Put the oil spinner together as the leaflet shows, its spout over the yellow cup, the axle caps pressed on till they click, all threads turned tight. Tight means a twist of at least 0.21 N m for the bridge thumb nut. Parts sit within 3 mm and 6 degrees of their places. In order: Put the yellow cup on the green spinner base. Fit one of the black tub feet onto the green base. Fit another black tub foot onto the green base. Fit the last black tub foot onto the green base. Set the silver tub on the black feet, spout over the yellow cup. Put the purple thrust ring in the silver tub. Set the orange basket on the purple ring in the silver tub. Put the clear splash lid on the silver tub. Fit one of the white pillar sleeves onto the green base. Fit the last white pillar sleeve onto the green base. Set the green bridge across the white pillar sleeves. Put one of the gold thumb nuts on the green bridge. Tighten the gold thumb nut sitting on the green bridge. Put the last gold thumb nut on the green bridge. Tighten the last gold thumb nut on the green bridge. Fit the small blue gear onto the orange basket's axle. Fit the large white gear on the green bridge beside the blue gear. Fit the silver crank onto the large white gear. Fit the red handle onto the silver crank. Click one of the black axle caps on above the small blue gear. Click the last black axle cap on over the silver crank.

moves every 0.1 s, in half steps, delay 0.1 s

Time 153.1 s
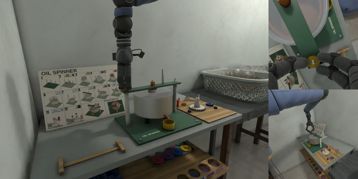C515 R486540410499600500488500401017t500478658i515517661m485517661e584419444

R501502497500604500500e501540508
R501502497500604500500
R501502497499604498500
R501502497499602498500e499534504
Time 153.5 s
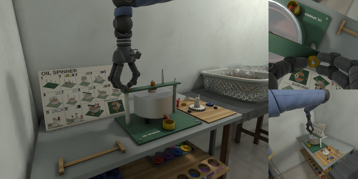C515 R486540410499600499418499443017t500478658i515518661m485517661e585429447

R501502497500600500500t500507497i500491495m500492496
R501502497502600499500
R501502497499598498500t500506497i500493496m500493496e499534503
R501502497500578500500t500502499i500497499m500497499e497508499
